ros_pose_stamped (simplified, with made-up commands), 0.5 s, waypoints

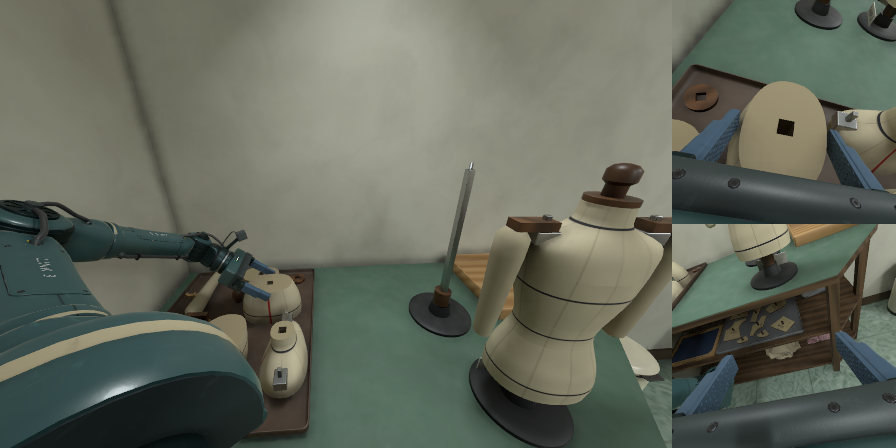R 320 -315 808, 57 71 -42, 75 -66 -9, 110. L 349 571 822, 61 -50 -61, -63 -78 0, 95. Base. Head 44 23. Camera 96 64 1229, 67 64 -39, 69 -72 0
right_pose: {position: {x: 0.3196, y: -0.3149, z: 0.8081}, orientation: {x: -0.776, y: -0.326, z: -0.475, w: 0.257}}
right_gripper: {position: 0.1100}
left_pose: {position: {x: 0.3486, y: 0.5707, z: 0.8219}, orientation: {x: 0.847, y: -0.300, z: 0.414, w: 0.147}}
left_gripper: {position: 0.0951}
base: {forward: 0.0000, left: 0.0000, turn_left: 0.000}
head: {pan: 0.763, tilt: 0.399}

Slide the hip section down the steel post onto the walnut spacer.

right_pose: {position: {x: 0.3196, y: -0.3145, z: 0.8083}, orientation: {x: -0.776, y: -0.326, z: -0.475, w: 0.257}}
left_pose: {position: {x: 0.3534, y: 0.5670, z: 0.8448}, orientation: {x: 0.847, y: -0.300, z: 0.413, w: 0.147}}
left_gripper: {position: 0.0851}
base: {forward: 0.0001, left: 0.0001, turn_left: 0.000}
